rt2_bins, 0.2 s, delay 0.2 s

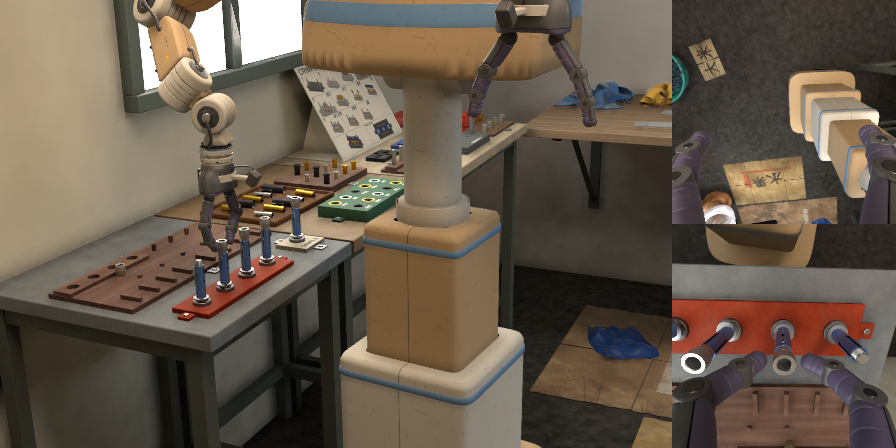R 130 -368 96, 2 0 -100, 100 8 1, 29, tips 0 -23 146, 0 23 146. L 294 285 415, 0 0 -100, 0 -100 0, 126, tips 0 75 146, 0 -74 147. Base. Camera 1383 713 641, -79 -53 -30, -54 84 -3

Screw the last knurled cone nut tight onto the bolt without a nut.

0 129 124 137 128 128 146 194 128 128 128 128 128 128 128 128 128 128 128 128 0 128 128 128 128 128 128 128 128 128
